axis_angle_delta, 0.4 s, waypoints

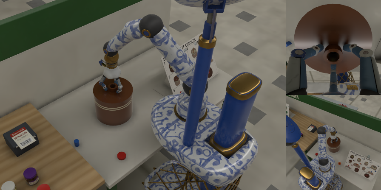R 471 150 193, 0 0 -100, -48 -88 0, 59, tips 0 -38 146, 32 19 146, -32 19 146. Base. Camera -578 931 1381, 52 -50 -69, -67 -74 2

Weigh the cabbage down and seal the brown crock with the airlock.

position: 0.0 -0.2 2.9; rotation: -0.16 -0.90 0.40 1.2; gripper: 2.2; thumb: 0.0 1.6 -0.4; index: -2.1 -1.3 -0.7; middle: 2.2 -1.3 -0.7
base: 0.0 0.0 0.0
